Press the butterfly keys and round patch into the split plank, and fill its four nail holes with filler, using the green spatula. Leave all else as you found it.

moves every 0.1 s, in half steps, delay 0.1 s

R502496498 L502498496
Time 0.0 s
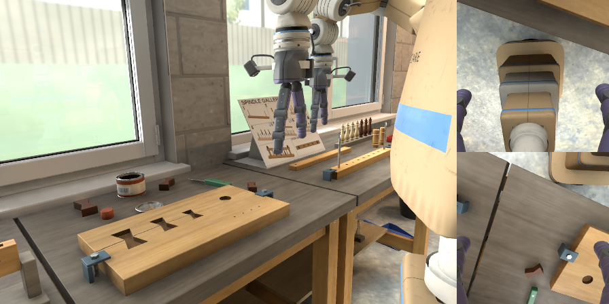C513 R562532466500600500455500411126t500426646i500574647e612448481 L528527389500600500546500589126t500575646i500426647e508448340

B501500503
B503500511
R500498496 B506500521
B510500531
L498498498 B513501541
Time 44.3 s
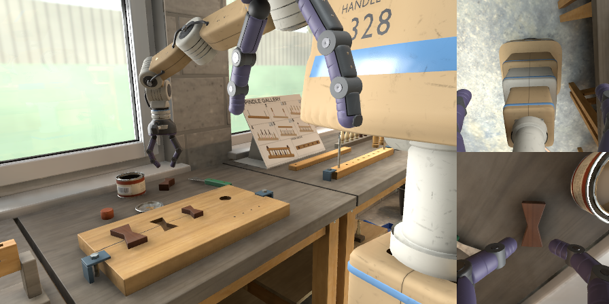C513 R446565503500600500401500511033t500475646i500525647e484475464 L514507324500600500447500585126t500575646i500426647e546430281

R504522496
R504546496
R506550498
R506546498t500505500i500495500
R506536496
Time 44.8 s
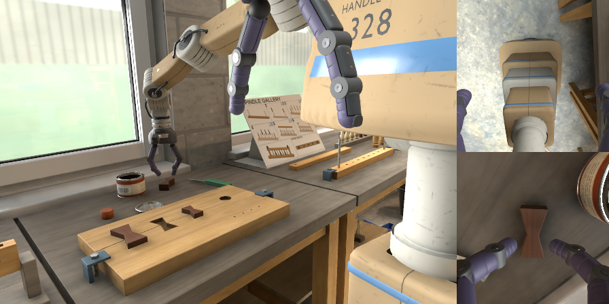C513 R446574503501600500401501511032t500475646i500524647e484483461 L514507324500600500447500585126t500575646i500426647e546430281

R506526496t500505500i500494500
R504510498t500505500i500494500
Rt500505500i500494500
Rt500505500i500494500
Rt500505500i500494500
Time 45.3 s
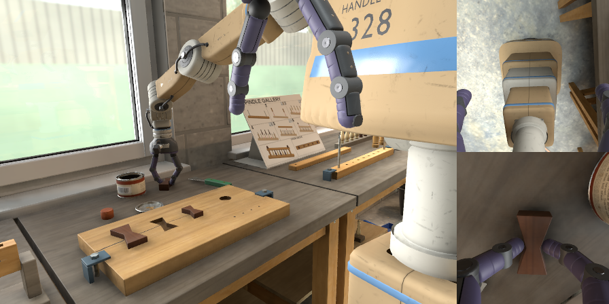C513 R446580503500600500401500511015t500484646i500516647e485488460 L514507323500600500447500585126t500575646i500426647e546430281

Rt500501500i500498499
Rt500508496i500487494
Rt500516492i500476487
Rt500521489i500470483
hold
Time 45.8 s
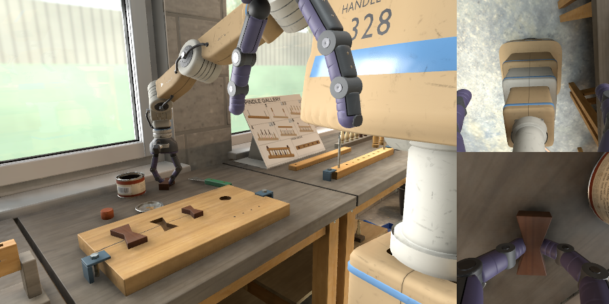C513 R446580503500600500401500511009t500487645i500513646e485488460 L514507324500600500447500585126t500575646i500426647e546430281

hold
Rt500519491
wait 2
R508494498
hold
R506494496
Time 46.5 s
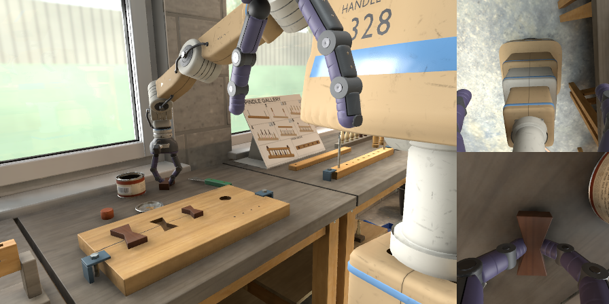C513 R446580503500600500401500511009t500487645i500513646e485487460 L514507324500600500447500585126t500575646i500426647e546430281

hold
R506490496
R506468494
R505448486500498500500
R512448459500490500500
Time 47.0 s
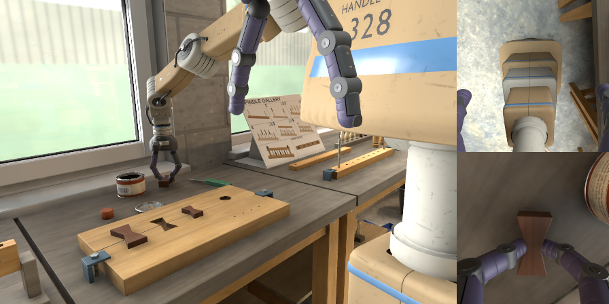C513 R446575502500600500401500511009t500487645i500513646e485480463 L514507324500600500447500585126t500575646i500426647e546430281

R519462431500482500500
R521474407500474498500
R523482391500470498500
R520488385498468500500
R520490387498468500500
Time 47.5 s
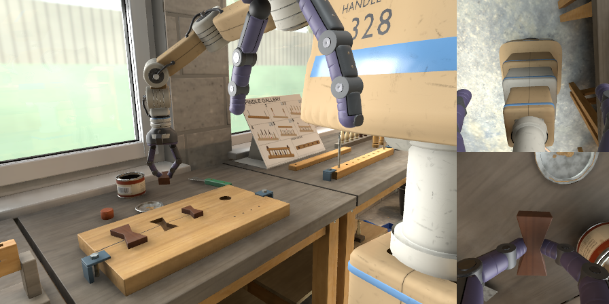C513 R451569478499600501401500487009t500487645i500513646e495465473 L514507323500600500447500585126t500575646i500426647e546430281

R520490387498468498500
R520490387498468498500
R520490387498468500500
R522488387498468500500
R520488389498470498500
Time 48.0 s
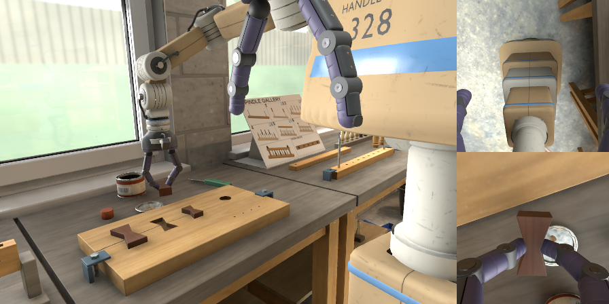C513 R456566447499600500409500458009t500487645i500513646e493466472 L514507323500600500447500585126t500575646i500426647e546430281

R518490389500470498500
R521490391500470500500
R521488395500470500500e450518454
R516490413498474500500e456512456
R511492435500482498500
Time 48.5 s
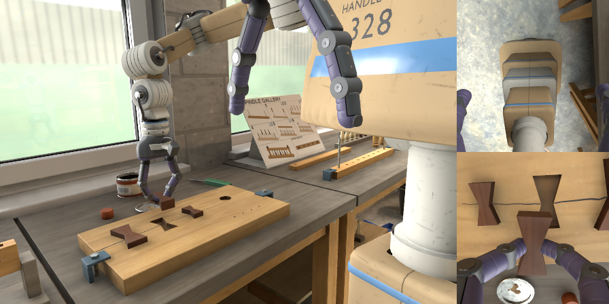C513 R460564420499600500424500435009t500487645i500513646e482470462 L514507323500600500447500585126t500575646i500426647e546430281

R508494466500490498500
hold
hold
R504498500
R504500498
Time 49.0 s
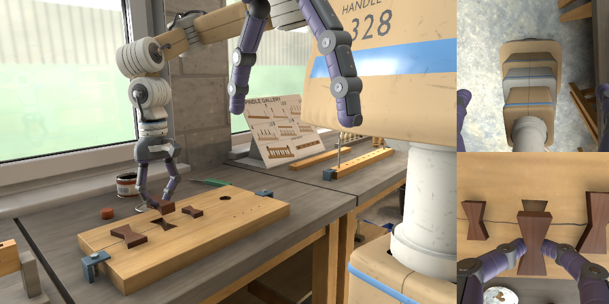C513 R461564416500600500427500432009t500487645i500513646e479471459 L514507324500600500447500585126t500575646i500426647e546430282

R506514496
R510530492
R510530494498500502500
R506522496
hold
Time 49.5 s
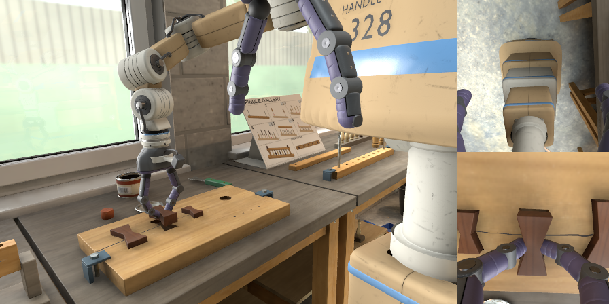C513 R462571414500600499427499432009t500487645i500513646e478474458 L514507323500600500447500585126t500575646i500426647e546430281

R504500498
hold
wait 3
R502498502
R500498502
R500498502
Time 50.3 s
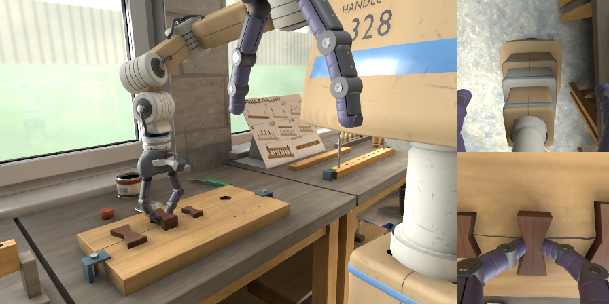C513 R462572414500600499426499432009t500487645i500513646e479474458 L514507323500600500447500585126t500575646i500426647e546430281

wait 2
R504496500
R504498500
R504502500502502500500
R504504498
R502506498500500500500
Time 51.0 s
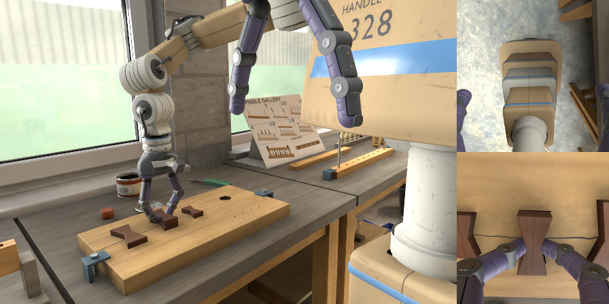C513 R462573414500600500426500433009t500487645i500513646e478474457 L514507323500600500447500585126t500575646i500426647e546430281

R502506500
hold
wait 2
R502498500
R502500500t500515493i500477489
Rt500505498i500492497
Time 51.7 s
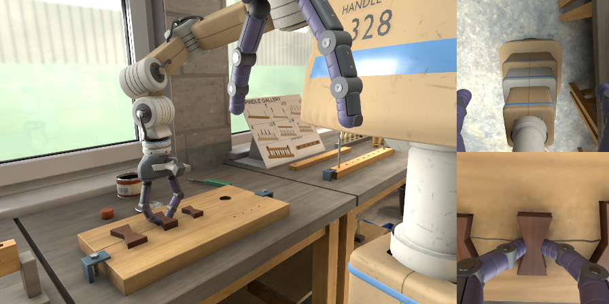C513 R462574414500600500426500433009t500487645i500513646e478475457 L514507323500600500447500585126t500575646i500426647e546430281

Rt500499500i500501500
Rt500497500i500503500
Rt500497500i500503500
hold
R504498500i500502500
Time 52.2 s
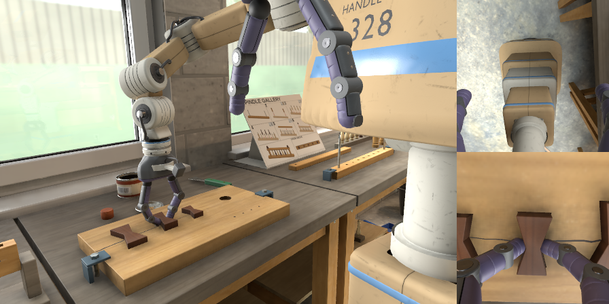C513 R462574414500600500426500433015t500484645i500515646e478475457 L514507323500600500447500585126t500575646i500426647e546430282

Rt500498500i500502500
R504496500
R502480500
R500466500
R502474498i500501501
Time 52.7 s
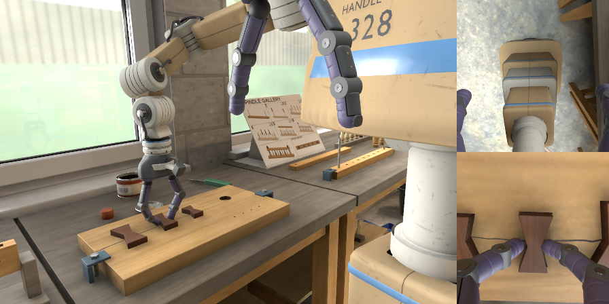C513 R462572415500600500426500433019t500482645i500517646e479474458 L514507324500600500447500585126t500575646i500426647e546430281

Rt500499501
Ri500501501
Rt500503501i500495500
Rt500504500
R502496500t500505500i500495500
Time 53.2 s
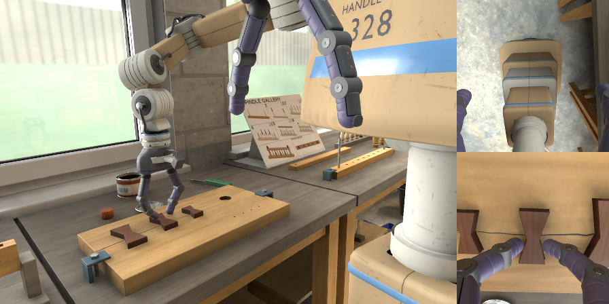C513 R462570415500600500426500433015t500484646i500515647e479473458 L514507323500600500447500585126t500575646i500426647e546430281

Rt500505500i500495500
Rt500505500i500495500
Rt500505500i500495500
Rt500505500i500495500
Rt500505500i500495500
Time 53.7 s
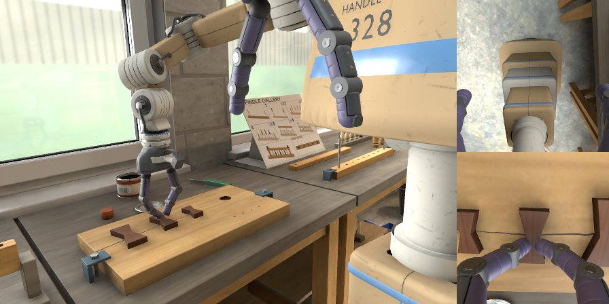C513 R462570415500600500426500433000t500491646i500508647e479473458 L514507323500600500447500585126t500575646i500426647e546430281

Rt500502500i500497499
R504502500t500508496i500487494
R504508498t500511495i500484492
R502510498t500503499i500494498
R502508500t500503499
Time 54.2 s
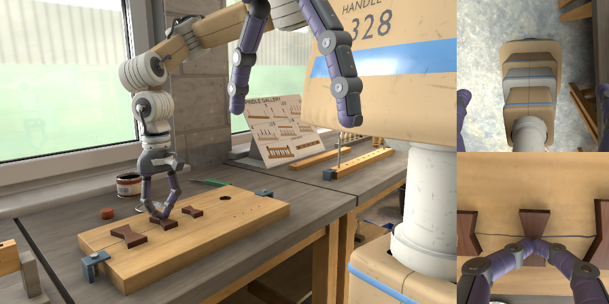C513 R462571414500600500426500433000t500493646i500505646e478474457 L514507323500600500447500585126t500575646i500426647e546430281

R502508500t500506497i500492497
hold
hold
hold
R498486504t500506498i500493498
R489466511t500499499i500501500
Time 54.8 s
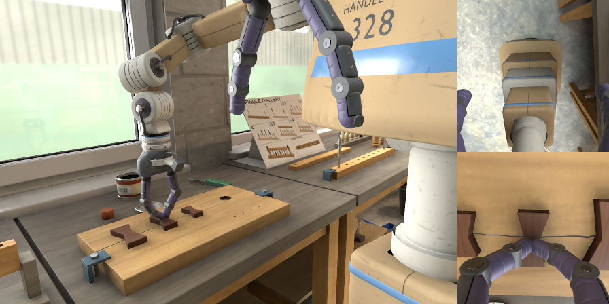C513 R461570415500600500426500433000t500493646i500505646e479474458 L514507323500600500447500585126t500575646i500426647e546430282

R461466528t500485501i500515501
R436480545t500481500i500525500
R421488556t500479500i500524500
R415492560i500515500
R415494560
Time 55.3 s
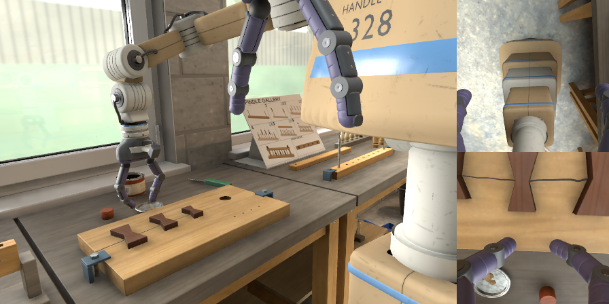C513 R444566427501600499426500433043t500470646i500530646e479472459 L514507324500600500447500585126t500575646i500426647e546430281

R413494560e472500465
R413492560
R417492558502498502500
R434496547
R452494534502500502500
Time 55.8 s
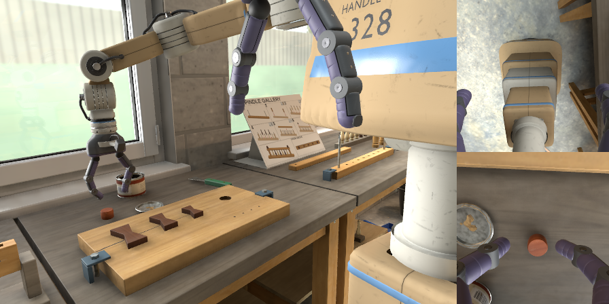C513 R421565442501600499427500432047t500468646i500532647e470473445 L514507324500600500447500585126t500575646i500426647e546430281

R477494517
R494494504
hold
hold
hold
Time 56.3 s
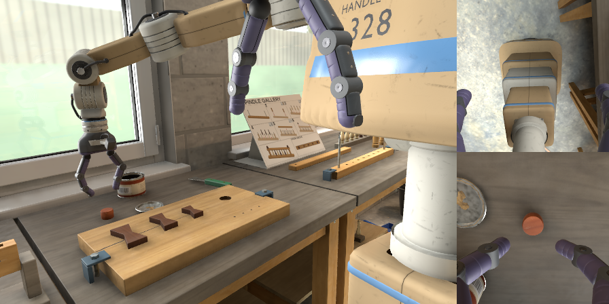C513 R418565445500600500426500432047t500468646i500532647e468475439 L514507324500600500447500585126t500575646i500426647e546430281

hold
R508496498
R510496498
R510496498
hold
hold
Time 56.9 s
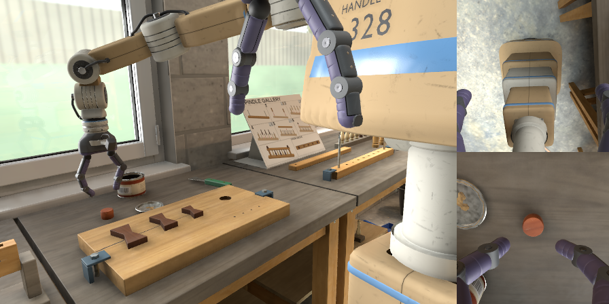C513 R418565444500600500426500432047t500468646i500532647e468474440 L514507324500600500447500585126t500575646i500426647e546430281

R506522498
R506546498
R506552498
R506544498t500505500i500495500
R506536500
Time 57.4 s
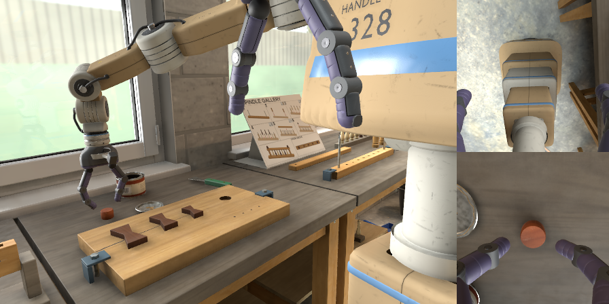C513 R418576444501600500426500432045t500469646i500531647e467483432 L514507323500600500447500585126t500575646i500426647e546430281

R506526498t500505500i500495500
R508512498t500505500i500495500
Rt500505500i500495500
Rt500505500i500495500
Rt500505500i500495500
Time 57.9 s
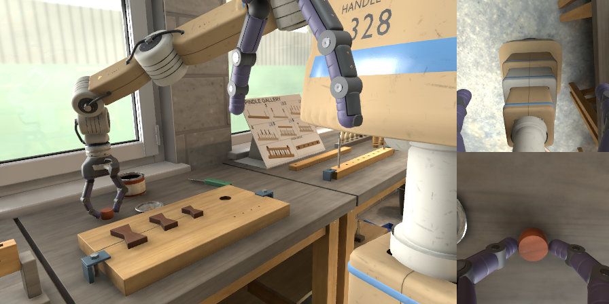C513 R418580444500600500426500432030t500477646i500524647e467487428 L514507324500600500447500585126t500575646i500426647e546430281

Rt500503499i500495498
Rt500510496i500483494
Rt500518493i500472488
Rt500521491i500469486
Rt500521491
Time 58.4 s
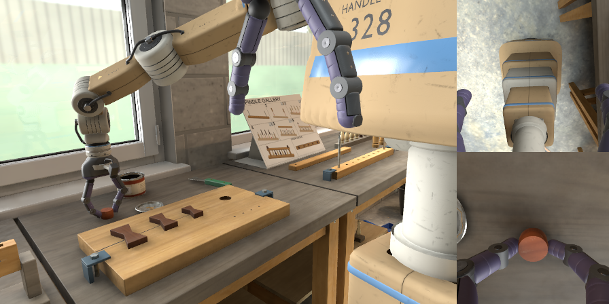C513 R418580444500600500426500432025t500479645i500521646e467487428 L514507323500600500447500585126t500575646i500426647e546430281

hold
hold
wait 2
R508492500
hold
R508494498
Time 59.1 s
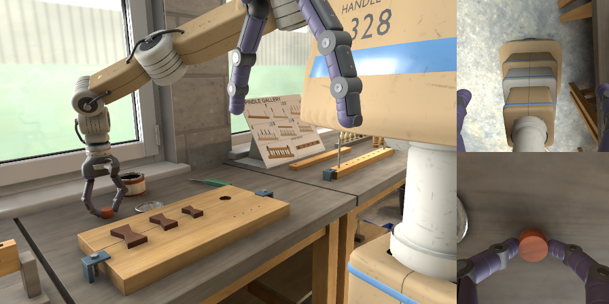C513 R418580445500600500426500432025t500479645i500521646e467487429 L514507324500600500447500585126t500575646i500426647e546430281

hold
hold
R510472498e502474530
R518452499
R536448502
R556456503
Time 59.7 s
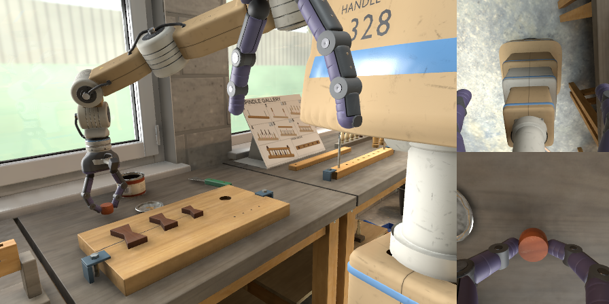C513 R420574445500600500426500432025t500479645i500521646e470478442 L514507323500600500447500585126t500575646i500426647e546430281

R580470504
R598482503
R608488505
R610490504
R606490505
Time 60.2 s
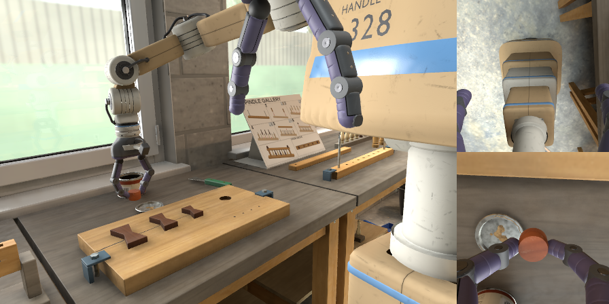C513 R442568447499600501426500432025t500479645i500521646e487470467 L514507324500600500447500585126t500575646i500426647e546430281

R606490507
R606492507
R608490507
R606490507e556472529
R604490507e557474525
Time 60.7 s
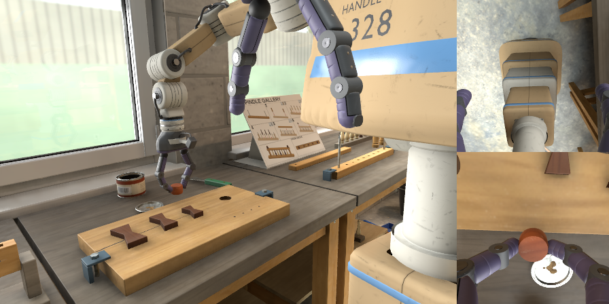C513 R470566449500600501426500432025t500479645i500521646e503460477 L514507324500600500447500585126t500575646i500426647e546430281

R602490507e557472521
R594490507
R576490504
R558492503
R532496502
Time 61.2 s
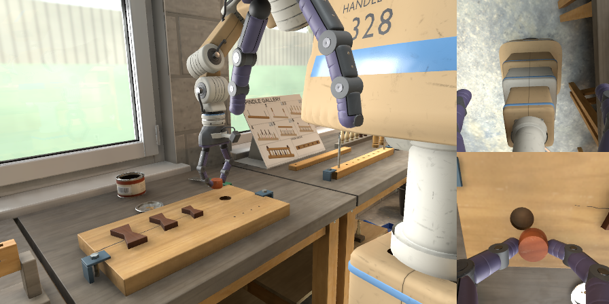C513 R494564451500600500426500432025t500479645i500521646e516453481 L514507323500600500447500585126t500575646i500426647e546430281

hold
hold
hold
R502496500
hold
R504506498
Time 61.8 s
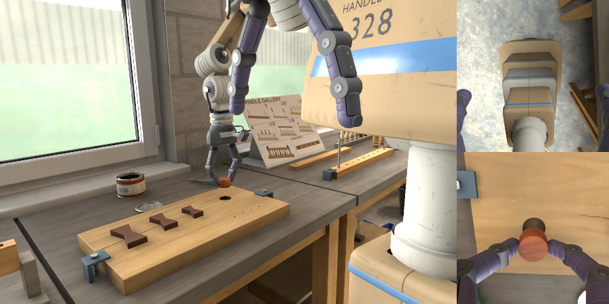C513 R496564452500600500426500432025t500479645i500521646e517453482 L514507324500600500447500585126t500575646i500426647e546430281

R506526498
R504534498500500502500
R504526498
R504514500
R504506500
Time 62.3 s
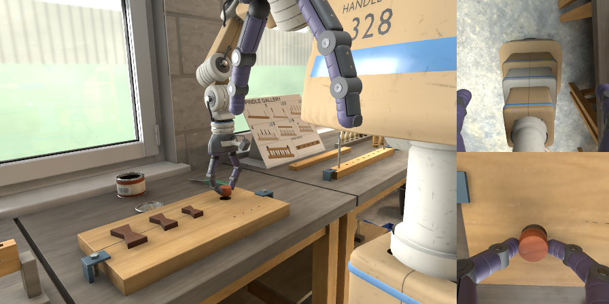C513 R496571451500600500426500432025t500479645i500521646e512456481 L514507324500600500447500585126t500575646i500426647e546430281

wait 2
R502496498
hold
R500498498
R498500498
R500504498
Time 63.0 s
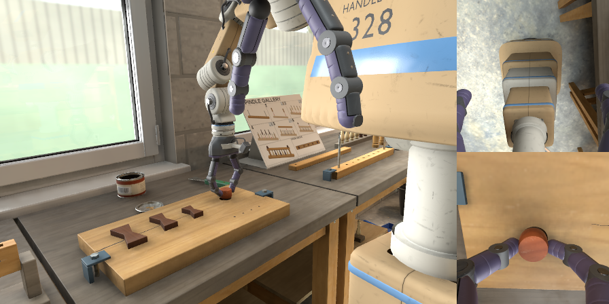C513 R496572451500600500426500432025t500479645i500521646e511457481 L514507323500600500447500585126t500575646i500426647e546430281

R502506498
R502506500
R502504500
hold
hold
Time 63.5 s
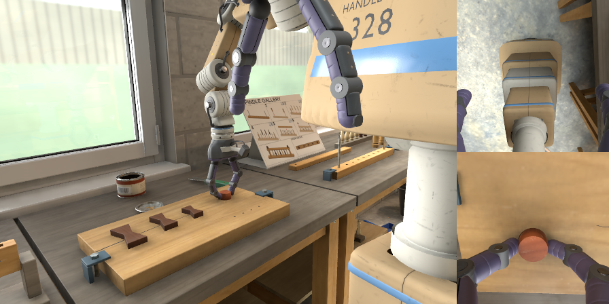C513 R496574451500600500426500432025t500479645i500521646e510458480 L514507324500600500447500585126t500575646i500426647e546430281

hold
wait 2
R500500498
R498500498
hold
hold
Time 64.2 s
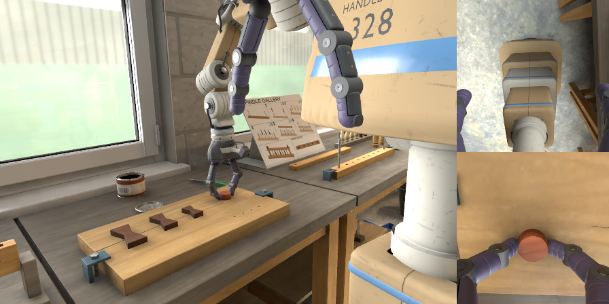C513 R496574451500600500426500432025t500479645i500521646e510458480 L514507324500600500447500585126t500575646i500426647e546430281

hold
Rt500516494i500477491
Rt500506499i500492498
Rt500499500i500501500
Rt500497500i500503500
R500500500t500497500i500504500
Ri500503500
Rt500499500
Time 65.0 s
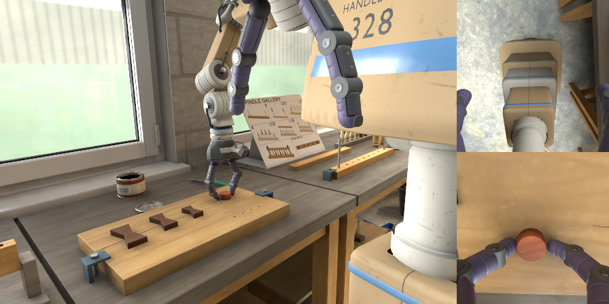C513 R495574451500600500426500432032t500475645i500524646e509458480 L514507323500600500447500585126t500575646i500426647e546430281

Ri500502500
R502496500
R504482502t500499500
R506468502
R506474502
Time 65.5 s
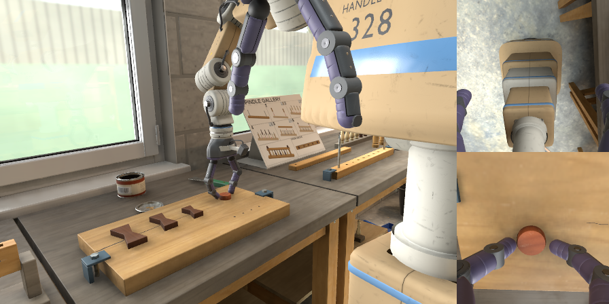C513 R495571451500600500426499432034t500474645i500525646e512456481 L514507324500600500447500585126t500575646i500426647e546430281

hold
R502496500t500499501i500501501
Rt500504501i500496501
Rt500511500i500489500
Rt500512500i500488500
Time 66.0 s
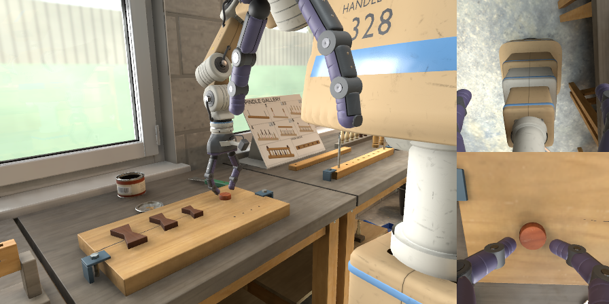C513 R496570451500600500426500432027t500478646i500522647e513455481 L514507324500600500447500585126t500575646i500426647e546430281

Rt500503499i500496499
Rt500509497i500487495
Rt500503499i500495499
Rt500510497i500486495
Rt500499502i500502503
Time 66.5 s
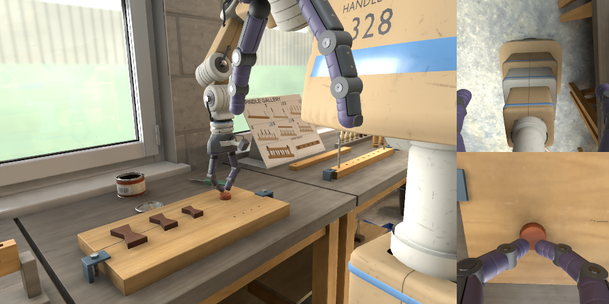C513 R496570451500600500426500432002t500489644i500508644e513455481 L514507323500600500447500585126t500575646i500426647e546430281

Rt500503499i500496499
Rt500496502i500505503
Ri500504502
R502502498t500497502
R502508498e496512500
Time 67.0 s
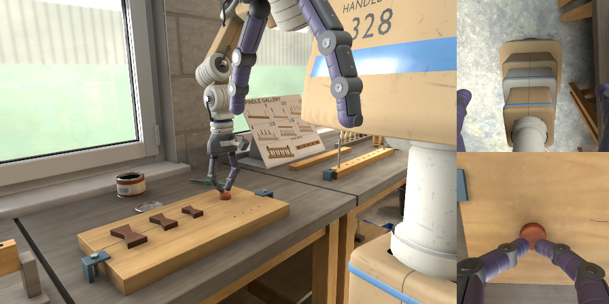C513 R496570451500600500426500432007t500487646i500511646e512456481 L514507323500600500447500585126t500575646i500426647e546430281

R502510500
R502510500500500500500i500501500
R502510500
Ri500502501
hold
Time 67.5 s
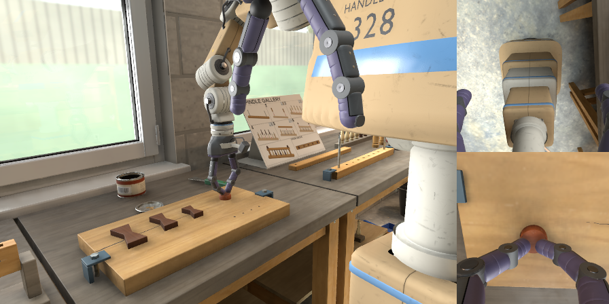C513 R496571451500600500426500432004t500490645i500510645e512457481 L514507323500600500447500585126t500575646i500426647e546430282

Rt500497502i500503502
R500504500t500489502i500511502
R500486506t500476501i500524501
R499468518500498500500t500473501i500527501
R493468550500496500500t500488500i500514500
R486478583500492500500t500501500i500501500
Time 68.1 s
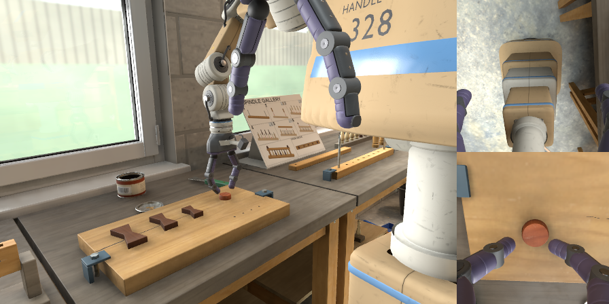C513 R495567457500600500427500431051t500465646i500533647e517453482 L514507324500600500447500585126t500575646i500426647e546430281

R481488601500492500500t500505500i500496500e532484504
R479494607500492502500t500504500i500496500
R479494609500490502500
R481494609502490500500
R481494603502492500500
